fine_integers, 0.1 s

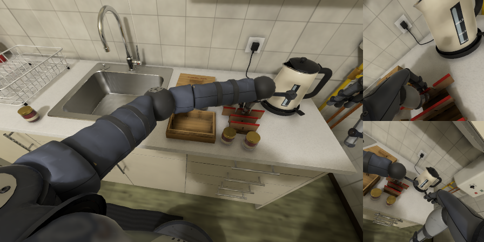R 440 -220 292, 0 0 -100, 100 0 0, 96, tips 15 -12 123, 21 106 124, 4 106 125, -13 107 122, -28 104 102. L 656 -66 59, 1 0 -100, -98 -18 -1, 0, tips 15 -39 124, 23 -54 125, 6 -53 125, -10 -40 62, -21 -39 56. Camera 123 27 533, 61 23 -76, 35 -94 0
44046,-22038,29162,-22223,-22194,10,9600,1495,-1204,12306,2111,10565,12424,395,10633,12532,-1254,10668,12163,-2815,10435,10223,65609,-6566,5868,-24145,20077,-119,0,1499,-3879,12392,2312,-5364,12481,572,-5326,12513,-1003,-3993,6248,-2081,-3911,5638

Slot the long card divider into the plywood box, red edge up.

44015,-22028,29183,-22233,-22192,8,9600,1492,-1200,12307,2113,10562,12425,393,10631,12533,-1256,10666,12164,-2816,10434,10224,65593,-6488,8948,-24144,20071,-121,52,1605,-4943,12012,2208,-4938,12307,543,-4760,12215,-1007,-3997,6033,-2021,-3926,5511
